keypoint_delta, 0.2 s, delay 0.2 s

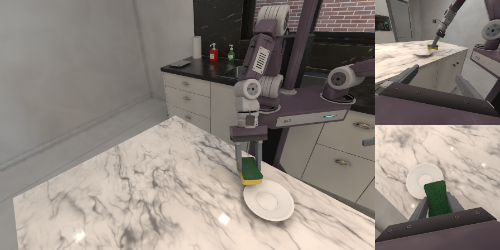R 179 475 433, 1 90 -43, -100 0 -4, 52. L 621 453 453, -97 25 6, 10 16 98, 110. Camera 548, -4 55 83, 100 7 0

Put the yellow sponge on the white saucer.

R501499497496499500505500500 L500500501500500499500499500
